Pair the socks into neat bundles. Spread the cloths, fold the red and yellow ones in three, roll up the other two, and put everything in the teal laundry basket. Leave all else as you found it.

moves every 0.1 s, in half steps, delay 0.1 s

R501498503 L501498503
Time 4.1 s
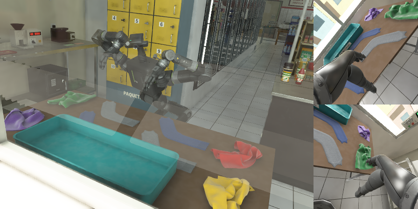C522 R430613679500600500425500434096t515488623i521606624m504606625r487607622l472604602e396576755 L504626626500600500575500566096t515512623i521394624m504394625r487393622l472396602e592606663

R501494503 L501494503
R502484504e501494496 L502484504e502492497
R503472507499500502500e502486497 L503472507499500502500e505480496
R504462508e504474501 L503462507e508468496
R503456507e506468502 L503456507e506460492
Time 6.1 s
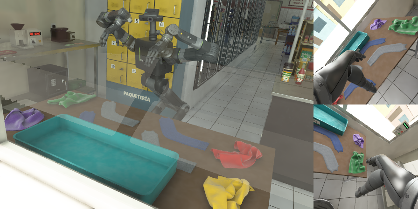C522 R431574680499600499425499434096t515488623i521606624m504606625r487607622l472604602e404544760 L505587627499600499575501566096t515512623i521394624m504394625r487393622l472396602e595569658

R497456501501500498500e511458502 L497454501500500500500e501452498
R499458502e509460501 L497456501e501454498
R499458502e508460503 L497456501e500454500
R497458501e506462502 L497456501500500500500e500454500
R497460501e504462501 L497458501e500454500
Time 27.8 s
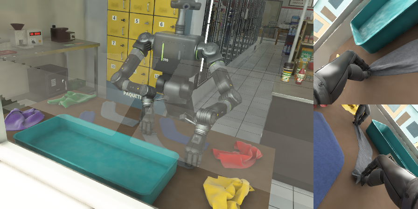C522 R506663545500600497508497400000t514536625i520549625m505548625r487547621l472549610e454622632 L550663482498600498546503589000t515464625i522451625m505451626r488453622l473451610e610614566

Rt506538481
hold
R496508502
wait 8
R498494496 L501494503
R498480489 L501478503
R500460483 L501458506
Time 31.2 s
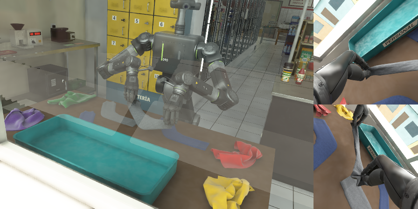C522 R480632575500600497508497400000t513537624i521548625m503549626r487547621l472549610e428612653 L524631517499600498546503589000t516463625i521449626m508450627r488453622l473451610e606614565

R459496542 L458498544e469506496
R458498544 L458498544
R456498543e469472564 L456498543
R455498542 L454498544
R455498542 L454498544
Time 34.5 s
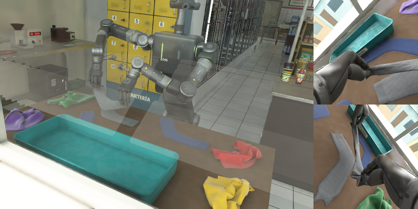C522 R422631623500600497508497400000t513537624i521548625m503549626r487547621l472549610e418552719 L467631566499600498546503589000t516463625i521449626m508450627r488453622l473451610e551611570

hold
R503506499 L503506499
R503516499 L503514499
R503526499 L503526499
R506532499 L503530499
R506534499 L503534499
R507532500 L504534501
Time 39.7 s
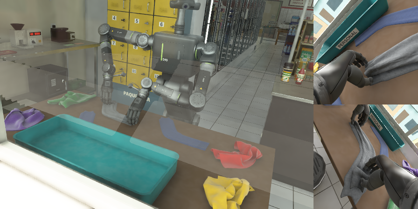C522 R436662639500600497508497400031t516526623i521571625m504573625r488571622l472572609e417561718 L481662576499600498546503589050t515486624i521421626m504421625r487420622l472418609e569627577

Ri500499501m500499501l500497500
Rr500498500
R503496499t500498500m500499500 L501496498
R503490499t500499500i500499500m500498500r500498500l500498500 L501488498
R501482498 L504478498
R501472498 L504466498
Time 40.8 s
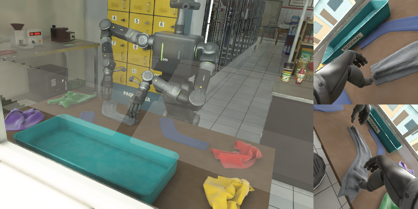C522 R436653639500600497508497400048t515515625i521579626m504579625r488579622l472580610e418553719 L482651576499600498546503589050t515486624i521421626m504421625r487420622l472418609e567624574

R504490498 L501490498
hold
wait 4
R498498499
hold
hold
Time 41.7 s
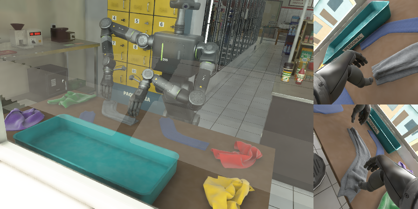C522 R436651639500600497508497400050t515514625i521579626m504579625r488580622l472581610e419551719 L482649576499600498546503589050t515486624i521421626m504421625r487420622l472418609e567623574

hold
L507496497500508500500
R502500497 L512494493500516500500
R502502497 L519494489500524500500
R504504498 L523494487502528501500
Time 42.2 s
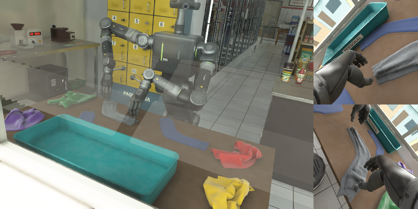C522 R436651639500600497508497400050t515514625i521579626m504579625r488580622l472581610e419551719 L483648575499600497551503586050t515486624i521421626m504421625r487420622l472418609e569623572

L527492485502532501500
R504502498 L526492486500534500500
R502504497 L526494486500534500500
R501504498 L525494485500534500500e551476474
R501504498 L526492484502534501500e551472474
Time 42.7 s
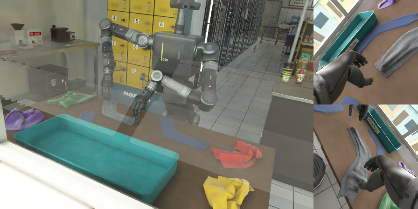C522 R437653638500600497508497400050t515514625i521579626m504579625r488580622l472581610e418552718 L489647572498600498573502568050t515486624i521421626m504421625r487420622l472418609e582619566

L526492486502532501500e551474479
R504502498 L526494486500532500500
R503504499 L527494485500534500500
R503504499 L527494485502534501500
R501502498 L525492485502532501500
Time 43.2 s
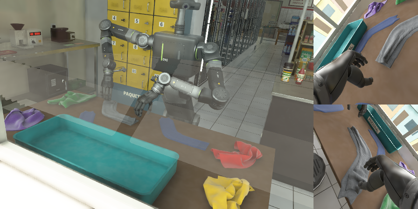C522 R437654638500600497508497400050t515514625i521579626m504579625r488580622l472581610e418554718 L496646569498600499590502543050t515486624i521421626m504421625r487420622l472418609e595612561

R502502497 L525494485500532500500
R502504497 L526494486500534500500
R501504498 L526494486500534500500
R501502498 L526494486500532500500
R503502499 L527494485500532500500
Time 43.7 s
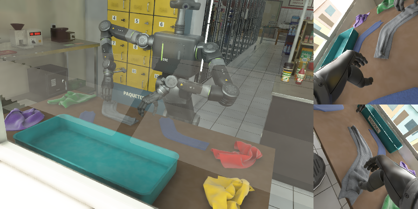C522 R437655638500600497508497400050t515514625i521579626m504579625r488580622l472581610e418555718 L502644565498600500599502514050t515486624i521421626m504421625r487420622l472418609e605605558

R504504498 L527492485500534500500
L527492485502534501500
R501502498 L525494485502534501500
R501502498 L526494484500534500500
R504504498 L525494485500532500500
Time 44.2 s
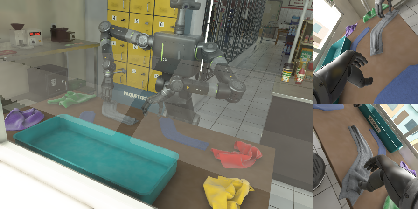C522 R437656638500600497508497400050t515514625i521579626m504579625r488580622l472581610e417556718 L509643562497600501599503484050t515486624i521421626m504421625r487420622l472418609e611599557

L523494487500530500500
R503502499 L521494490500526500500
R501500498 L516494491500520500500
R501500498 L512496493500514500500
R501500498 L507498497500508500500
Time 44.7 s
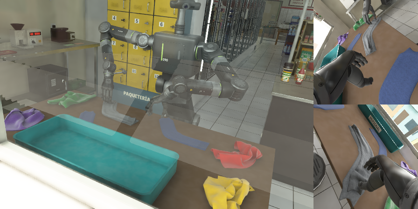C522 R438657638500600497508497400050t515514625i521579626m504579625r488580622l472581610e417558718 L514641559497600501592503460050t515486624i521421626m504421625r487420622l472418609e613597556

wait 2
L501500498
hold
R501502498
R501508498
R501510498
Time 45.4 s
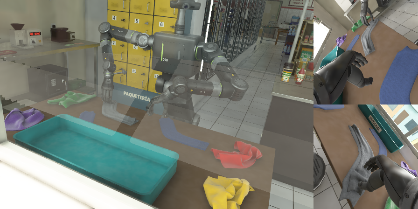C522 R438658637500600497508497400050t515514625i521579626m504579625r488580622l472581610e417558718 L515641558497600501590503457050t515486624i521421626m504421625r487420622l472418609e612596556

R500510500
R502510501
R503510499
R501510498
R500510500
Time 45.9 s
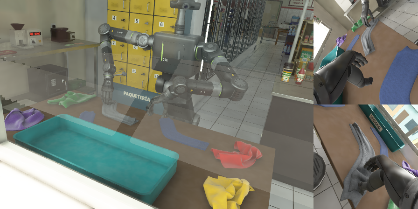C522 R438661637500600497508497400050t515514625i521579626m504579625r488580622l472581610e417561717 L515641558497600501590503457050t515486624i521421626m504421625r487420622l472418609e612596556

R502510501
R503512499
R500498500
hold
hold
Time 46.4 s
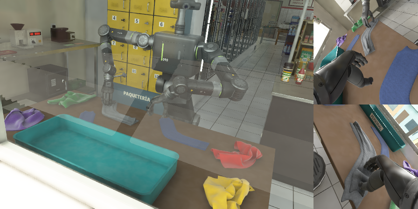C522 R438663637500600497508497400050t514514625i521579626m504579625r488580622l472581610e416562717 L515641558497600501590503457050t515486624i521421626m504421625r487420622l472418609e612596556

Rt500500499
hold
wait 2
R501500498t499500500
R501502498
R501502498
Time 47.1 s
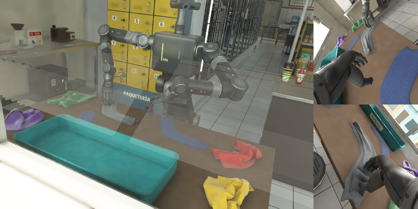C522 R437663638500600497508497400050t515514624i521579626m504579625r488580622l472581610e416562717 L515641558497600501590503457050t515486624i521421626m504421625r487420622l472418609e612596556

R501504498
Rt500500501
hold
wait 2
Rm500501500
Ri500501500
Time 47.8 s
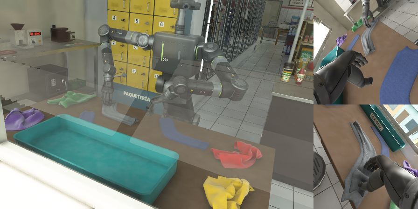C522 R438663637500600498508498400050t515514625i521579626m504579625r488580622l472581610e416562717 L515641558497600501590503457050t515486624i521421626m504421625r487420622l472418609e612596556

Rt500505500i500495500m500495500r500495500l500497500
R499502494m500495500
R500502490i500495500m500495500r500495500l500497500
R501504488t501505500i500494500m500495500r500495500l500496500
R501504488t501505500i500494500m500495500r500495500
R500502490i500494500m500496500r500494500l500496500
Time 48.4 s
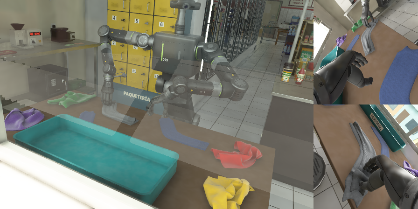C522 R438663636500600498508498400040t514517625i521572626m504572625r488572622l472577610e416563717 L515641558497600501590503457050t515486624i521421626m504421625r487420622l472418609e612596556

R500502490t501506500i500494500m500495500r500494500l501496500
R501504488i500494500r500494500l501496500
R501502488t500506500i500494500m500496501r500494500l500496500
R501502488t500506500i500494500m500496501r500494500l500496500
R501504488t500507499i500494499m500495500r500494500l500495500
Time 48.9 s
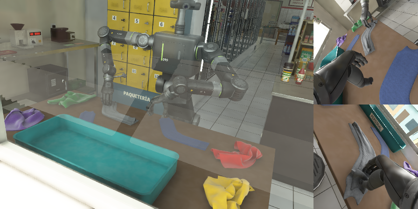C522 R438663634500600498508498400027t515522625i521563626m504565625r488563622l472570610e416565716 L515641558497600501590503457050t515486624i521421626m504421625r487420622l472418609e612596556

R500502490t500507500i500493500m500494500r500494500l500495500
R500502490t501506500i500494500m500495500r500494500l500494500
R501502488t500506500i500494500m500495500r500494500l500494500
R501504488t500507500i500493500m500495500r500494500l500494500
R500504490t500507499i500494499m500495500r500494499l500494500
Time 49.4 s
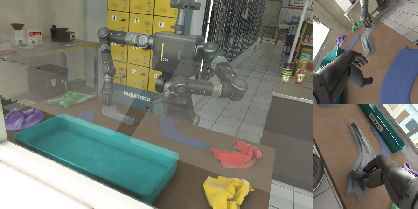C522 R438663632500600497508497400011t515529625i521553626m504556625r488554622l472562610e415567715 L515641558497600501590503457050t515486624i521421626m504421625r487420622l472418609e612596556

R500502493t500505499i500494499m500495500r500494499l500494500
Rt500502499m500495500l500494499
Rm500494500l500494499
R499504497t500509498m500498499l500494500
Rt502523493i499490496m500496497
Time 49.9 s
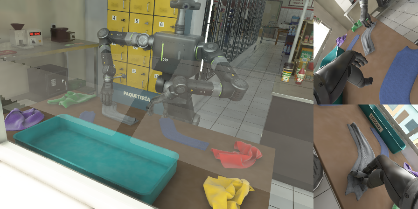C522 R438662630500600497508497400005t515529625i521549625m504550626r488547621l472552609e415568715 L515641558497600501590503457050t515486624i521421626m504421625r487420622l472418609e612596556

Rt504536485i498484492m501493495
Rt505539481i497480490m501491494
Rt504539482m501489495
hold
Ri497478489
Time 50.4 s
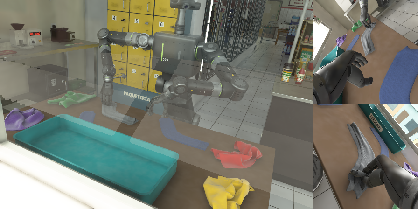C522 R438663630500600497508497400002t515534624i521550626m504551626r488547621l472549609e415569715 L515641558497600501590503457050t515486624i521421626m504421625r487420622l472418609e612596556

Rm501488494
R500500500502500501500t505538481
R501490498503496502500
R503480495504492501500t505538481
R506468492506488502500
R506460487506486502500m503489494
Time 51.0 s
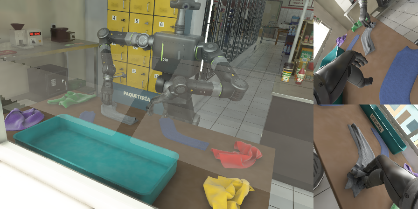C522 R438661630500600499511499401000t515535624i522551626m502549625r488547621l472549609e415568715 L515641558497600501590503457050t515486624i521421626m504421625r487420622l472418609e612596556

R509460487507484500500
R513464485509484501500
R512466482509482501500
R513470480508484503500
R516472477506484502500
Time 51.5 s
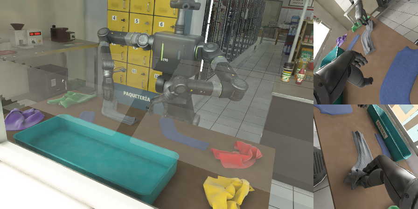C522 R440652627498600506524506403000t515537624i522551626m502549625r488547621l472549609e415568714 L515641558497600501590503457050t515486624i521421626m504421625r487420622l472418609e612596556

R520474475506484502500
R518476473506486502500
R515482478506490502500
R511488483503492502500
R508492488502494501500
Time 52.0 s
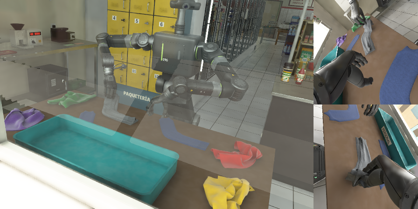C522 R444646621496599511536512408000t515537624i522551626m502549625r488547621l472549609e413576709 L515641558497600501590503457050t515486624i521421626m504421625r487420622l472418609e612596556

hold
hold
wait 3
R502500501
hold
hold
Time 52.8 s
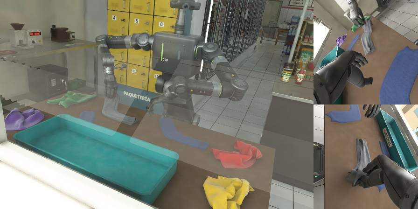C522 R445645619495599511539513409000t515537624i522551626m502549625r488547621l472549609e413578707 L515641558497600501590503457050t515486624i521421626m504421625r487420622l472418609e612596556

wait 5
R507494493502498501500
R513488485503494502500
R520484475505488503500
R521484469507484504500
R525486464508484503500
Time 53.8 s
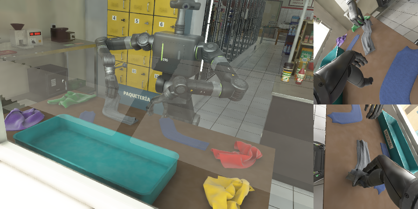C522 R447643617493599513542515411000t515537624i522551626m502549625r488547621l472549609e413582704 L515641558497600501590503457050t515486624i521421626m504421625r487420622l472418609e612596556

R526488462508484503500
R527494463507484504500
R526498465507482504500
R526502462507482504500
R526504462506482506500
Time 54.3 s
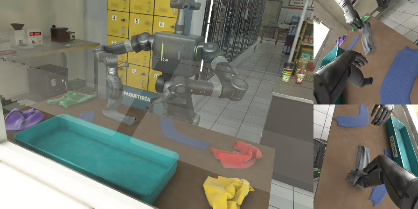C522 R453641607488598518555522419000t515537624i522551626m502548625r488547621l472549609e413594687 L515641558498600501590503457050t515486624i521421626m504421625r487420622l472418609e612596556

R526506465506482506500
R525508466506482506500
R525514466506482506500i496476488
R525518466507480507500
R523524470507480507500
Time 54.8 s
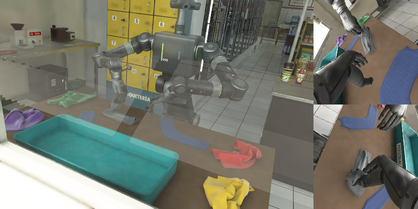C522 R459644598480596521566529430000t515537624i522551626m502548625r488547621l472549609e416601671 L515641558497600501590503457050t515486624i521421626m504421625r487420622l472418609e612596556

R520528475506480506500
R518532481504480508500
R515534486506478509500
R511532491504480508500
R507530493503482507500
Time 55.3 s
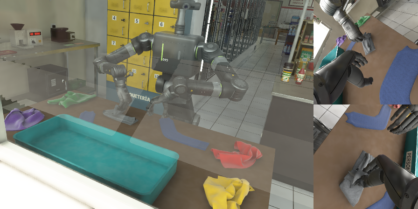C522 R463652591469592522575538446000t515537624i522551626m502548625r488547621l472549609e421605658 L515641558497600501590503457050t515486624i521421626m504421625r487420622l472418609e612596556

R504526498504488505500
R503518499502492504500
R502508501501494503500
hold
hold
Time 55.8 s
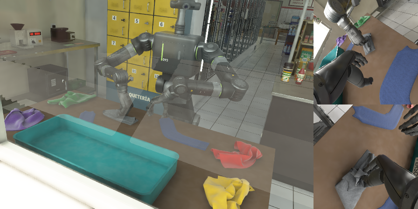C522 R464658590463590521578543455000t515537624i522551626m502548625r488547621l472549609e423607655 L515641558497600501590503457050t515486624i521421626m504421625r487420622l472418609e612596556

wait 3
R501498503t504536482
hold
hold
R499498502
hold
Rm503489494
Rt504534483i496476489m503490495
R501496503t502523490i498487494m501497497r499507501l499506501
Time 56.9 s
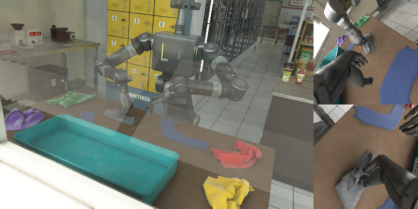C522 R464658590463590521579543455000t516538624i522552626m504549626r488547621l472549609e423607655 L515641558497600501590503457050t515486624i521421626m504421625r487420622l472418609e612596556

Rt500501498i499505499m499512500r499514501l498514501
R501496503t499484500i499518500m500525501r499523501l500521500
R502496501t500481501i499520499m501520500r500517500l501520499
R502494501t500482501i499517499m501513499r501509499l502512499
Rt500493500i499507499m500503499r501505499l501506499
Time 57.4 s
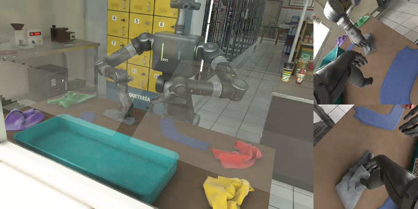C522 R464657590463590521579543455031t515524624i522570626m504571626r487569622l472572610e423607655 L515641558497600501590503457050t515486624i521421626m504421625r487420622l472418609e612596556

R499494502t500499500i499501500
hold
R501494503
hold
hold
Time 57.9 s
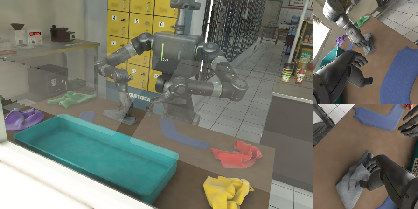C522 R464656590463590521579543456037t515521624i521573625m504573625r488573621l472575609e423607655 L515641558497600501590503457050t515486624i521421626m504421625r487420622l472418609e612596556

R500496500
hold
hold
R501498503
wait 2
R499482504496500495500
R497464505495500489500
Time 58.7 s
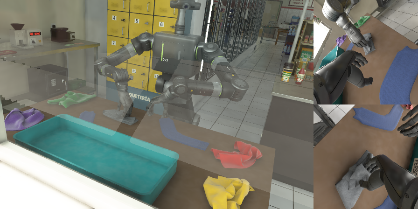C522 R464656590463590521579543455037t515521624i521573625m504573625r488573621l472575609e423606655 L515641558497600501590503457050t515486624i521421626m504421625r487420622l472418609e612596556

R493448507491502484500
R489444509489502481500
R481452514487504479500
R473462518487508479500
R463468526489510481500
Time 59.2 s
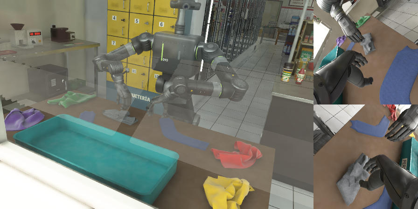C522 R462645592476596514583528451037t515521624i521573625m504573625r488573621l472575609e418603662 L515641558497600501590503457050t515486624i521421626m504421625r487420622l472418609e612596556

R454472532488510482500
R443478538488508482500
R435480543488508482500
R434486544490508483500
R439490541491508484500
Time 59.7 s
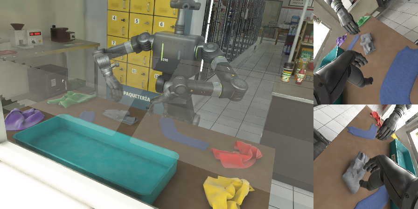C522 R449639600493600504582508443037t515521624i521573625m504573625r488573621l472575609e413596683 L515641558497600501590503457050t515486624i521421626m504421625r487420622l472418609e612596556

R449494533493506488500
R464498521496504492500
R483500510
hold
R502498501
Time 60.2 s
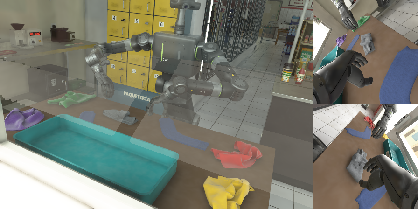C522 R438638607503600498579497439037t515521624i521573625m504573625r488573621l472575609e413589697 L514641558497600501590503457050t515486624i521421626m504421625r487420622l472418609e613596556

hold
Rt500497500i500503500m500503500r500503500l500503500 L499498502
R506498499500498500500t500495500i500505500m500505500r500506500l500505500 L487498508
R511500495498498499500t500495500e499498494 L472500517
R513502492496496495500 L456502526
R514506490494496494500 L445504531501500503500
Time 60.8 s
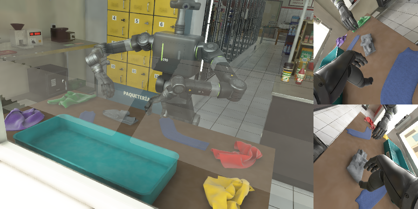C522 R439638607503600498580496440045t515517624i521577625m504577625r488578621l472580609e413589696 L512641560497600501590503457050t515486624i521421626m504421625r487420622l472418609e610597556

R516512491494496494500 L442508533
R516516494496496495500 L447510532
R514518493497494493500 L455512527
R513520492494494494500 L460514524
R511522495494496494500 L466518518501500503500
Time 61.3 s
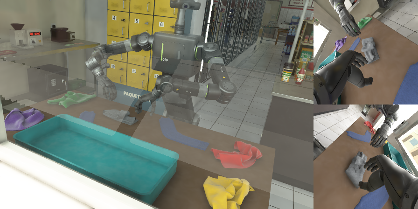C522 R443641604509599494582490443047t515516624i521578625m504578625r488579621l472580609e413592694 L497644568497600502590504457050t515486624i521421626m504421625r487420622l472418609e597601555

R509526497494496494500 L472520517
R508528498496496495500 L481524514
R508530498496496495500 L485528512
R506534499496498495500 L491534506
R504536498498500496500 L494536506
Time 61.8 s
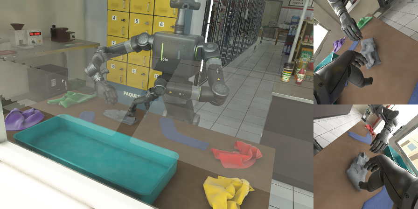C522 R445649603514598490583483447047t515516624i521578625m504578625r488579621l472580609e415597694 L490650572496600502590505457050t515486624i521421626m504421625r487420622l472418609e590605556

R503530499499500497500 L499532502
R504520501498500499500 L502524501
R502510501 L502512501
L502504501
hold
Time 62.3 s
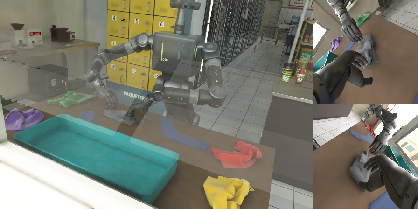C522 R445656603517598489583480448047t515516624i521578625m504578625r488579621l472580609e417601693 L489658572496600502590505457050t515486624i521421626m504421625r487420622l472418609e589609558

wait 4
R506496499 L503496502
hold
hold
hold
R502500501 L503500499
R502506501 L503506499
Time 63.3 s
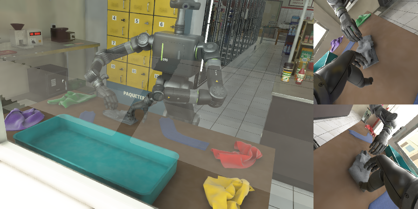C522 R445656602517598489583480448047t515516624i521578625m504578625r488579621l472580609e417601693 L489657573496600502590505457050t515486624i521421626m504421625r487420622l472418609e589609558

R503510499 L503510499
R503510499 L502510501
R502510501 L502510501
R502510501 L503510499
R502510501 L501510498
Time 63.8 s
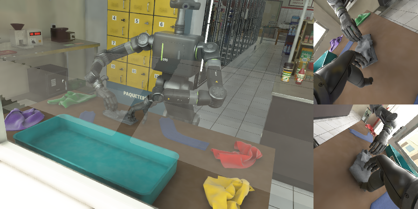C522 R445658603517598489583480447047t515516624i521578625m504578625r488579621l472580609e417602693 L489660573496600502590505457050t515486624i521421626m504421625r487420622l472418609e589610559

R503510499 L501510498
R503510499 L503510499
R502510501 L503510499
R502508501500500500500 L503510499
R502508501 L503512499
